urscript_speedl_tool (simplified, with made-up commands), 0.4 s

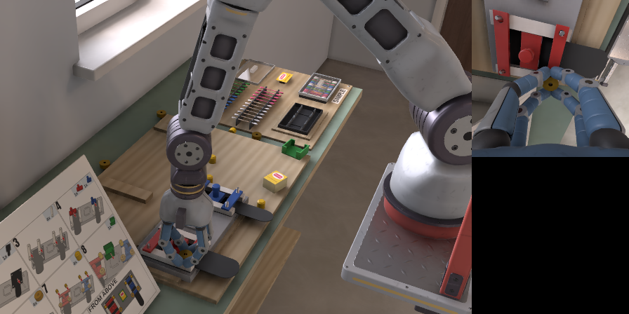R -42 829 897, 0 100 0, 98 0 -19, 0, tips 19 -6 147, 18 7 147, -18 7 147, -18 -6 147. Camera 899, 4 56 83, 100 -6 0

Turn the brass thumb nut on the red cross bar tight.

speedl(in_tool([0.000, 0.000, 0.000, 0.00, 0.00, 0.28]), a=5)
rq_move(255)
set_thumb([0.000, 0.008, -0.003])
set_index([0.000, -0.011, -0.004])
set_middle([0.000, -0.013, -0.004])
set_ring([0.000, 0.012, -0.006])
